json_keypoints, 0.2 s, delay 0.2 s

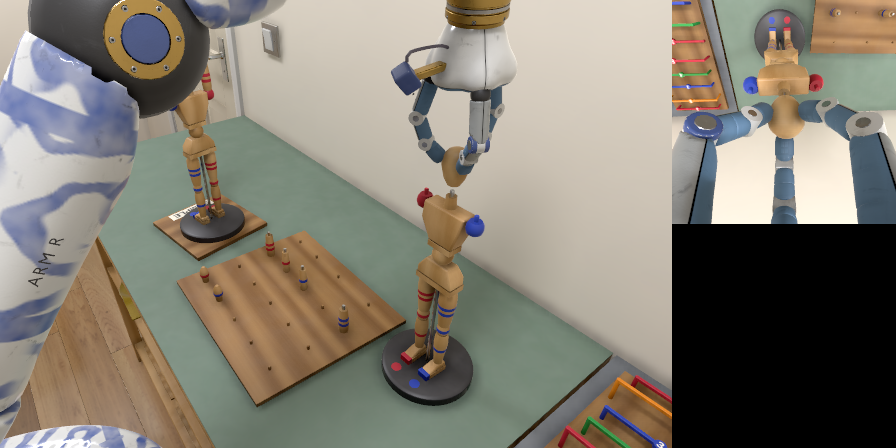R 615 43 377, 8 4 -100, 50 86 7, 26, tips 0 -19 146, 20 11 146, -18 11 146. Base. Camera 204 -283 624, 48 67 -56, 81 -59 -1
{"arm": {"points": [605.4, 38.5, 496.9, 603.5, 23.1, 375.7, 626.6, 62.5, 379.0], "thumb": [0.0, -19.2, 146.2], "index": [19.7, 11.2, 146.3], "middle": [-17.8, 10.8, 145.7]}, "base": [0.0, 0.0, 0.000]}

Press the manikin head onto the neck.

{"arm": {"points": [605.3, 38.4, 492.1, 607.2, 29.5, 371.5, 622.8, 56.1, 373.7], "thumb": [0.0, 1.8, 135.1], "index": [-6.7, -5.4, 129.2], "middle": [7.7, -1.7, 130.7]}, "base": [-0.2, -0.1, 0.000]}
